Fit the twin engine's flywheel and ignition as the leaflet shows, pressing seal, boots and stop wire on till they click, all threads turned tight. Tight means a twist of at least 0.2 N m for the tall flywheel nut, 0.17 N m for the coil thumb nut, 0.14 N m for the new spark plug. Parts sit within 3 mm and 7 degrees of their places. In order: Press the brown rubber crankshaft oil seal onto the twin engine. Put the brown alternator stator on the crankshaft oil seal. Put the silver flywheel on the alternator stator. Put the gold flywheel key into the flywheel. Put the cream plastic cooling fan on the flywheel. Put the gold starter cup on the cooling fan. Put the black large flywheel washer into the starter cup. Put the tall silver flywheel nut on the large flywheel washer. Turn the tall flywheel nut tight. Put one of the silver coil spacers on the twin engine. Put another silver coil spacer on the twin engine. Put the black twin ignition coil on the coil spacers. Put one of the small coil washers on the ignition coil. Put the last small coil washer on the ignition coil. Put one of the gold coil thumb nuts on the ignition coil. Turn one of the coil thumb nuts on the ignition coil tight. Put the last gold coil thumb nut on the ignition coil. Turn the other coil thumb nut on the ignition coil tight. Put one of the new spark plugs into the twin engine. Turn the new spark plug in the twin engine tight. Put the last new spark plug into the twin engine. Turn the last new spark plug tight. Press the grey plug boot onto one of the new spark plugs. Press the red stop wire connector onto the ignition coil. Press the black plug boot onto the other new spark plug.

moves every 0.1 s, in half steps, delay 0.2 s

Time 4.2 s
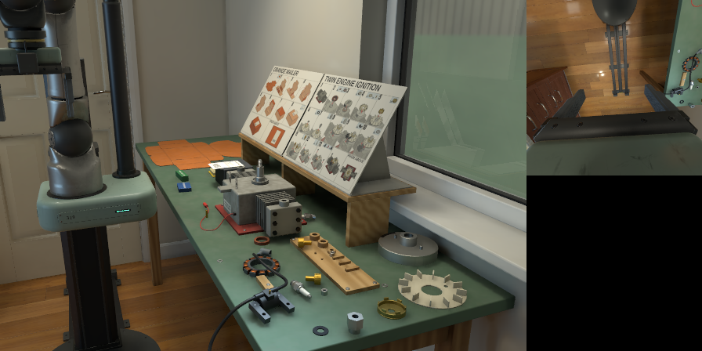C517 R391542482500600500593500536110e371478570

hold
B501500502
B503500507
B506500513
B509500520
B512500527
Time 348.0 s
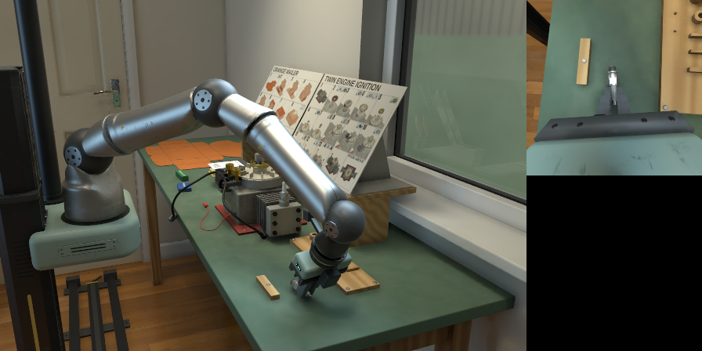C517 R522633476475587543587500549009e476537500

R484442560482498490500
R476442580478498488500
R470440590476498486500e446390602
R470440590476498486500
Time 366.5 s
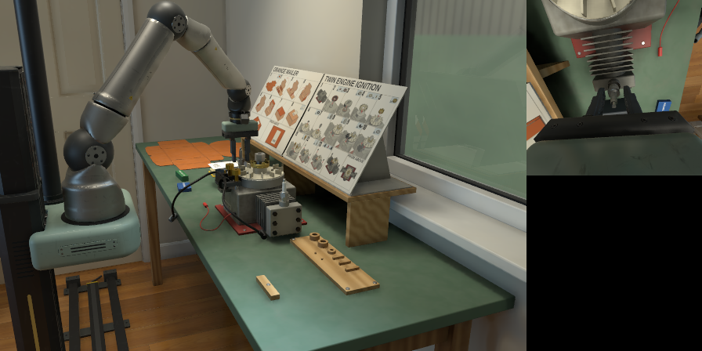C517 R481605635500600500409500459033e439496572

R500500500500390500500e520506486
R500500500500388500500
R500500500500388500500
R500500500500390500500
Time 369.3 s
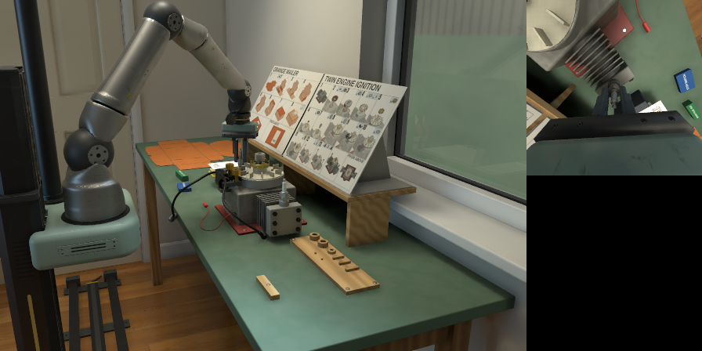C517 R481605635500600500405500530019e436495575

R498498498500604500500
R498498498500604500500
R498498498500604502500
R498498498500604502500
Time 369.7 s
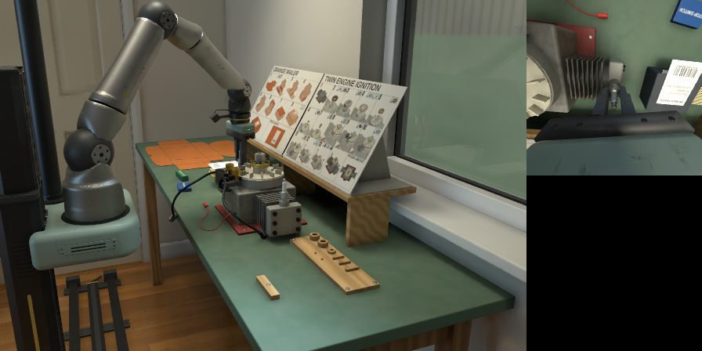C517 R481605635500600500455500589019e431495579

R498500500500604500500
R498500500500604500500
R498500500500604500500
R498500500500604500500e472506526
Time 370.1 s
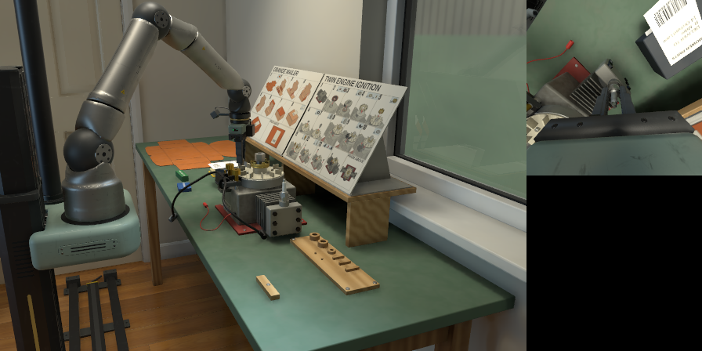C517 R481605635500600500533500595019e427495583

R498500500500604500500
R498500500500604500500
R498500500500604500500
R498500500500604500500
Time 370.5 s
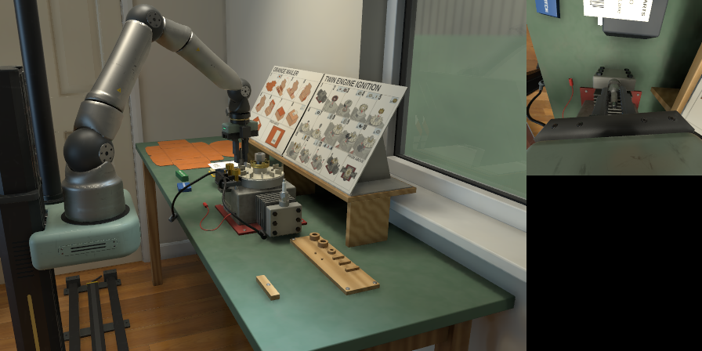C517 R481605635500600500590500543019e421497589

R498500500500604500500
R498500500500604500500
R498500500500598500500
R500500500500560500500
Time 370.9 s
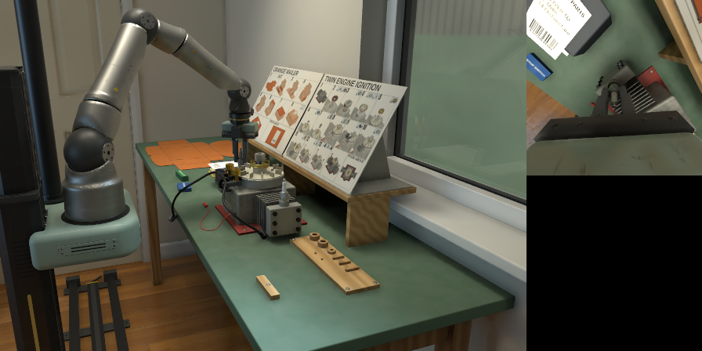C517 R481605635500600500594500465019e416499594

R500500500500520500500
hold
hold
R500500500500452500514
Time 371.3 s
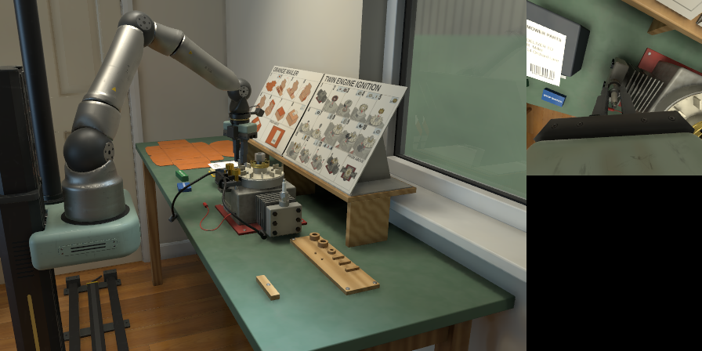C517 R481605635500600500575500434019e413500597

R500500500500406500500
R500500500500390500500
R500498500500388500500
R500498500500388500500
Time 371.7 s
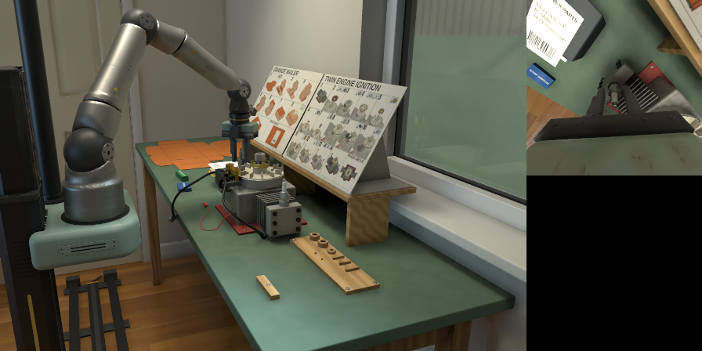C517 R481605635500600500596500473033e415499594

R500500500500388502500
R500500500500390502500
R500500500500390500500
R500500500500388500500
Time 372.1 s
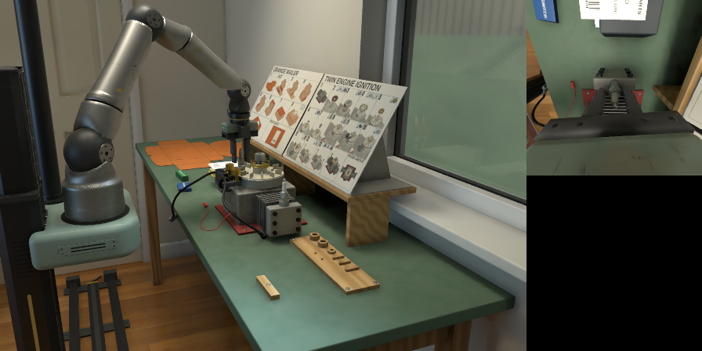C517 R481605635500600500583500555033e421497589

R500500500500388500500
R502500500500390500500
R500500498500390500500
R500500500500388502500
